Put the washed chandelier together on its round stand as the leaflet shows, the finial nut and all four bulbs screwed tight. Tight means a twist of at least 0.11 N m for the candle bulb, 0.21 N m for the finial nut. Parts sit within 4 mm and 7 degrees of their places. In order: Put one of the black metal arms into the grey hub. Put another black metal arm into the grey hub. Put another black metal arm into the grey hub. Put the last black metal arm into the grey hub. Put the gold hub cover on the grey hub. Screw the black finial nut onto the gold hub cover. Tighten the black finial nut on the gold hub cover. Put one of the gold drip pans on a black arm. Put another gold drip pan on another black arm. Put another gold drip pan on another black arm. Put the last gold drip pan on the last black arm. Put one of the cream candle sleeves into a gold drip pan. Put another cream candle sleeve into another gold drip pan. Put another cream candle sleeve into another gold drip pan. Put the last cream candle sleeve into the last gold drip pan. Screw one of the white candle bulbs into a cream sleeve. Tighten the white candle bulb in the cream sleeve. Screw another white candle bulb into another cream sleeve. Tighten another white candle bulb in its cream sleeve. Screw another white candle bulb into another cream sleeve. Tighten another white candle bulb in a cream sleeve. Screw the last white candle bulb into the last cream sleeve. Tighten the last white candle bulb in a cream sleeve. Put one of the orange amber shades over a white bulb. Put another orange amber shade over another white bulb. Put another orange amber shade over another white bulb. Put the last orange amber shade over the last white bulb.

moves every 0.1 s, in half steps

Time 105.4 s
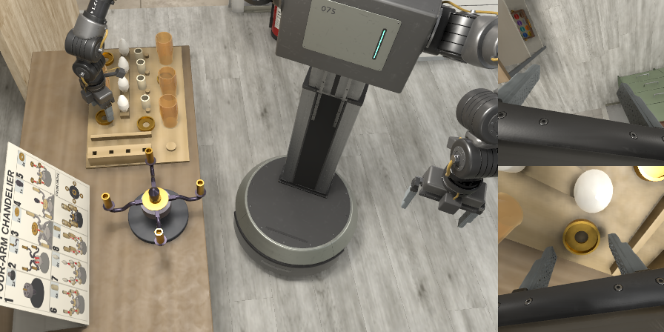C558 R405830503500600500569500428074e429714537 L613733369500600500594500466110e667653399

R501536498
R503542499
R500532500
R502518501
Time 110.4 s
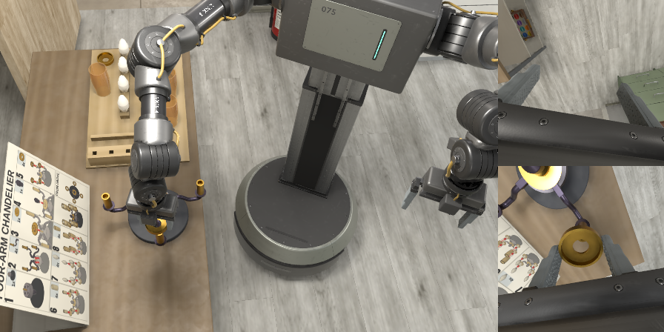C558 R463790385500600501599500484057e464701443 L614733368500600500594500466110e667653399

R501536498497500501500
R497524501
R499516502
R502510501
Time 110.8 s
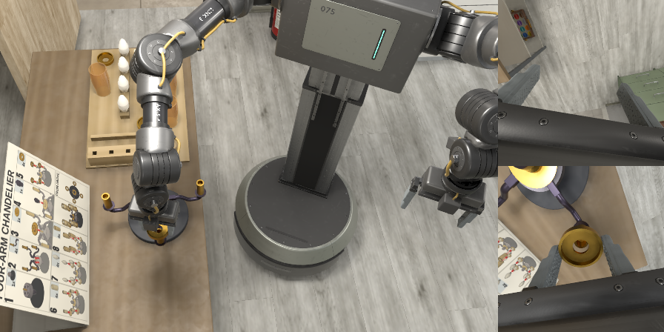C558 R463796385499600500599501483057e464705442 L613733369500600500594500466110e667653399

R503506499
hold
hold
hold
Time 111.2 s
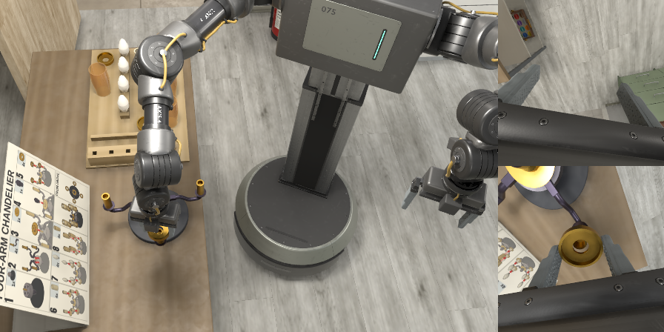C558 R463797384499600500599501484057e465706442 L613733368500600500594500466110e667653399

R499500502
hold
R500502500
R500506500501500498500
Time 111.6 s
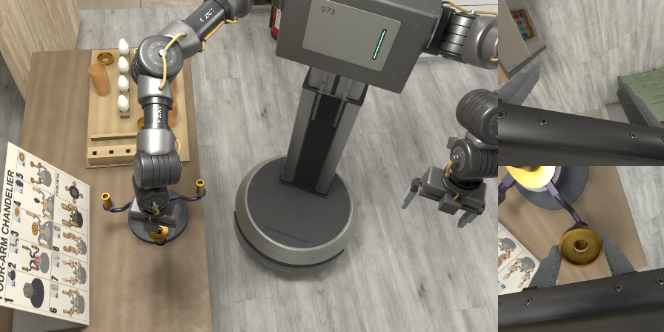C558 R463797385499600500599501484057e465706442 L613733368500600500594500466110e667653399

R497510501
R497510501
R499510502
R502510501
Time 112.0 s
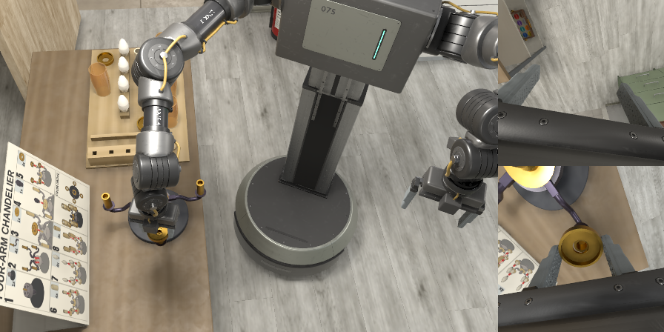C558 R463799385500600500599500483057e465707442 L613733369500600500594500466110e667653399

R502512501
R500500500
hold
hold
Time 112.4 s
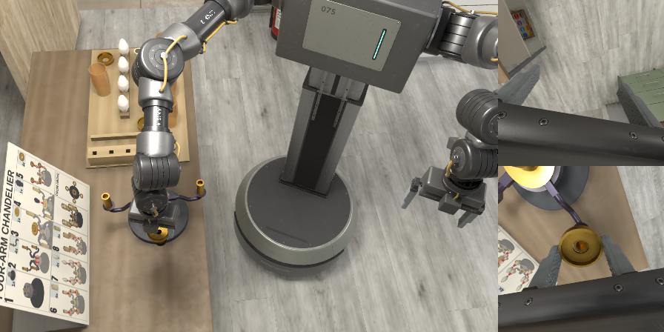C558 R463799385500600500599500484057e465708442 L613733368500600500594500466110e667653399

hold
hold
hold
R501500503
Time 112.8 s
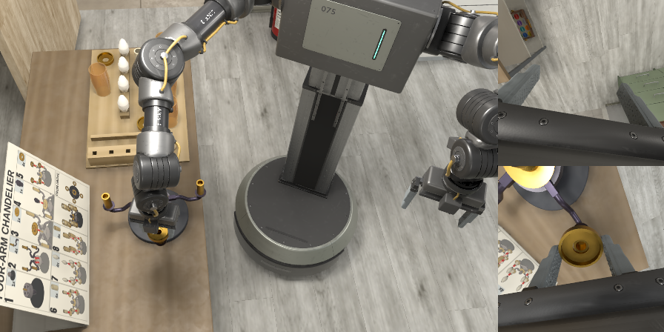C558 R463799385500600500599500484057e465708442 L613733369500600500594500466110e667653399

R500506500
R500508500
hold
hold
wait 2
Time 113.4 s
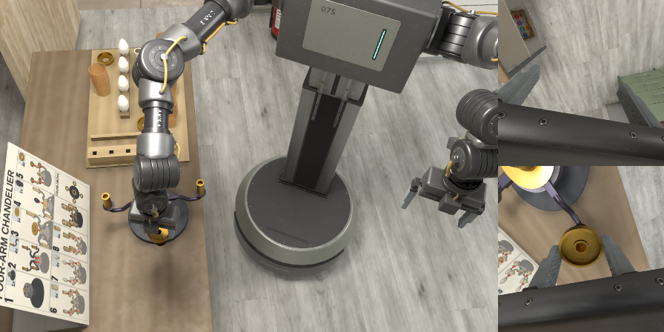C558 R463800385500600500599500483057e465708442 L613733369500600500594500466110e667653399

R500516500
R500534500
R500544500
R500542500
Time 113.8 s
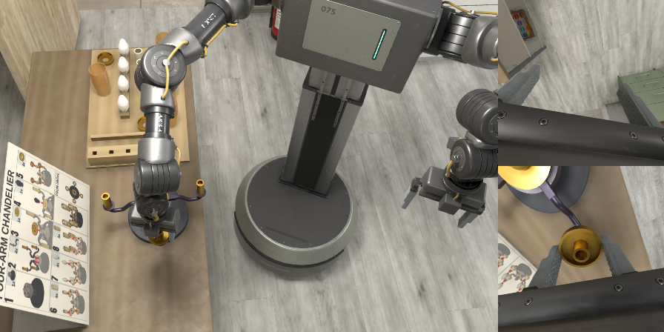C558 R463806385500600500599500484057e466712441 L613733368500600500594500466110e667653399

R500536500
R500528500500500500515
R499516502
hold
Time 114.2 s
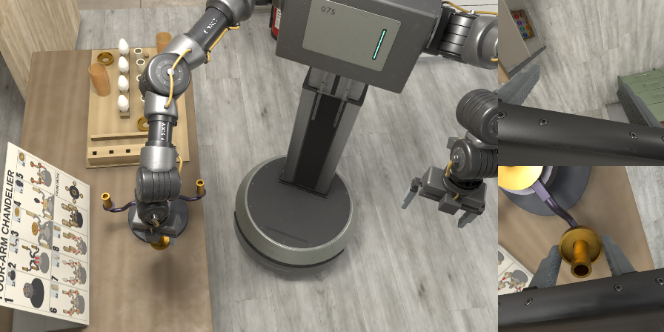C558 R463812385500600500599500484061e468717440 L613733368500600500594500466110e667653399

hold
R500494500
R500470500
R499440502
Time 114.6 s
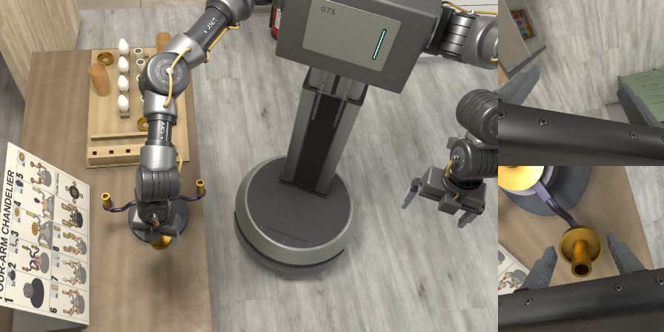C558 R463810385500600500599500483072e468715441 L613733368500600500594500466110e667653399

R498414514
R499406532500496500503e449430536
R497418560500476500500e435430556
R495438585500454500500e429442571
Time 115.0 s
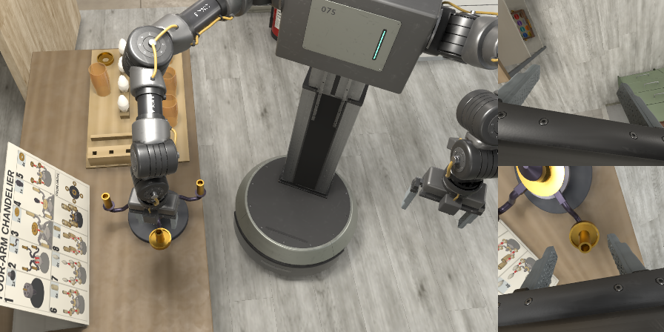C558 R463792391500600500599500490074e458702448 L613733368500600500594500466110e667653399

R491468603503438499500e425460583
R490492610503432499500e430474587
R491504612503430499500
R494506611501428498500
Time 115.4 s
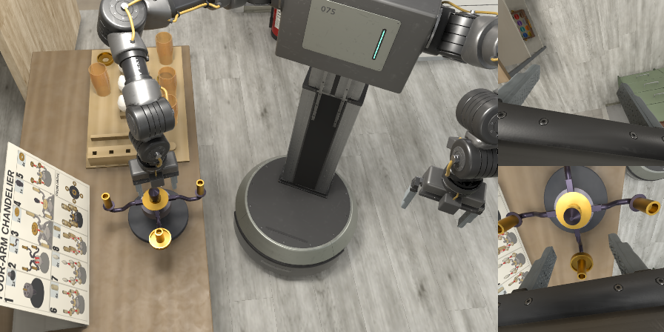C558 R461788412499600500594501535075e443696466 L613733369500600500594500466110e667653399

R493508613501428498500
R494508611500430500500
R493508613502428501500
R492508610503428499500e468498586
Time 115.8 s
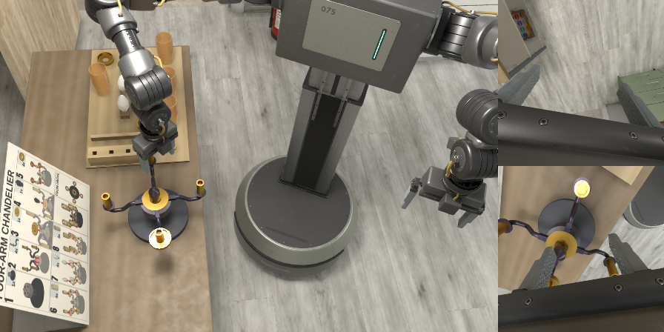C558 R459790435499600499564501577075e433696484 L613733369500600500594500466110e667653399

R492508610503430499500
R493506609500430500500
R492506610500430500500
R492506610500430500500
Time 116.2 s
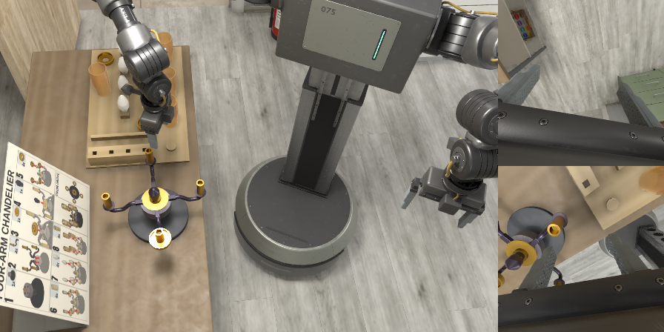C558 R458791458500600499519501598075e428698505 L613733368500600500594500466110e667653399

R493508613502430501500
R493508609502430501500
R492508610503428499500
R492508610503428499500
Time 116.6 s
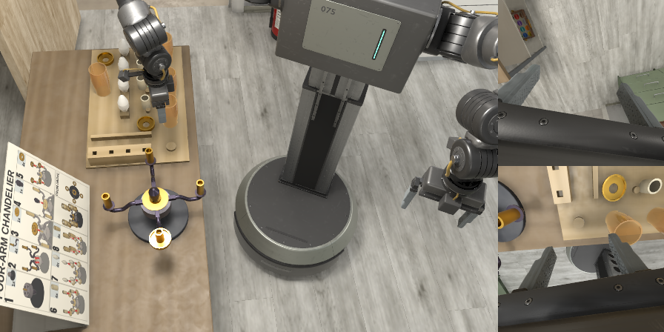C558 R456793481500600500468500595075e427704530 L613733368500600500594500466110e667653399

R493508609500430500500
R493506609500430500500
R494506611500428500500e553526636
R494508611500428500500e562496626
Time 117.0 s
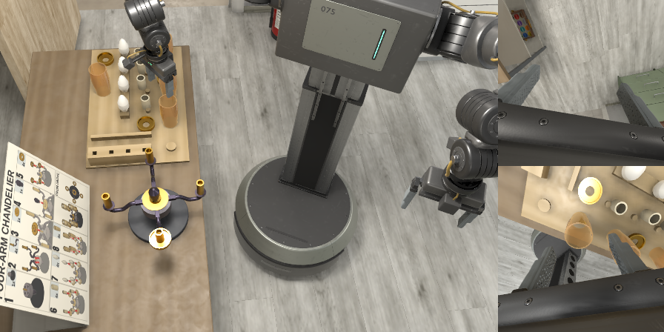C558 R455794503500600499426501567075e436712558 L613733369500600500594500466110e667653399

R492508610502430501500e568474623
R491506608501430503500e575462611
R493506609500428500500e583448603
R492508610500428500500e582438585
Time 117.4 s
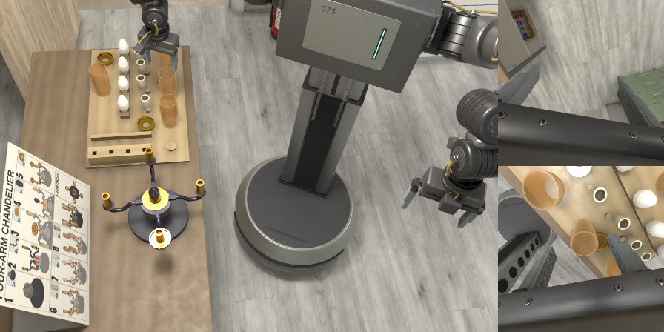C558 R453796526500600500403500523075e451704582 L613733368500600500594500466110e667653399

R490518605500432500500e582458576
R490534594499438502500e576490565
R495568564499460502500e544530538
R498594534e512554512 Le497500501
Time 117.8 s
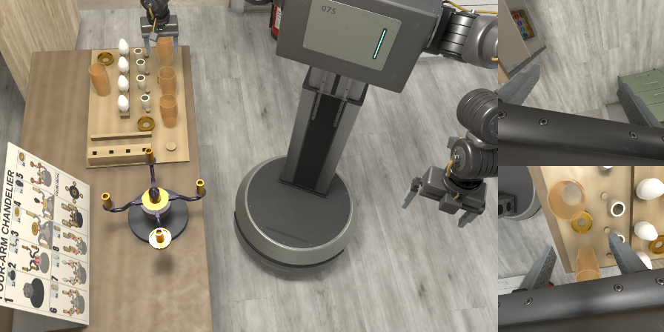C558 R452803545500600500401500483075e465701595 L614733369500600500594500466110e667653399

R497610512e490570493 Le499498502
R497606501e486570487
R500588500e497568492
R502564501500500500500e502556495
